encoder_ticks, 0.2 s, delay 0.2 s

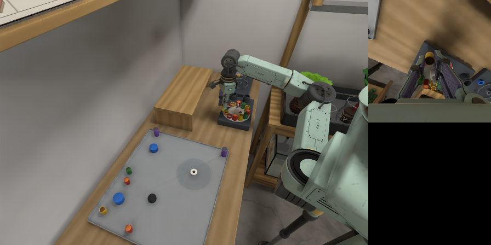R joints 81 105 -78 95 -73 100 -34, 662 -262 127, 0 1 -100, 78 -62 -1, 20. Torso joints 618. Base. Camera 295 427 762, 49 -51 -71, -74 -67 -3
2966,3247,1160,3124,1221,3188,1658,20,618,0,0,2048

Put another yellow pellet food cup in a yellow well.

2975,3237,1124,2961,1172,3196,1470,15,618,0,0,2048
